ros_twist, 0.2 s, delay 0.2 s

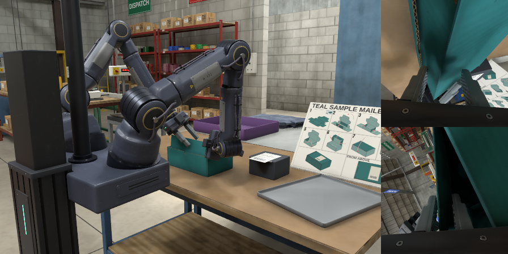R 468 -97 116, 47 87 -18, -36 0 -93, 21. L 445 -40 129, 26 -65 -72, 94 -1 34, 47. Base. Camera -543 -928 443, 73 66 -19, 67 -74 -2

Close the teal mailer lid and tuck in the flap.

right_twist: {linear: {x: -0.054, y: -0.147, z: 0.032}, angular: {x: -0.01, y: 0.00, z: -0.15}}
right_gripper: {position: 0.020}
left_twist: {linear: {x: -0.001, y: -0.002, z: -0.002}, angular: {x: 0.03, y: 0.01, z: 0.00}}
left_gripper: {position: 0.057}
cmd_vel: {linear: {x: 0.000, y: 0.000}, angular: {z: 0.00}}
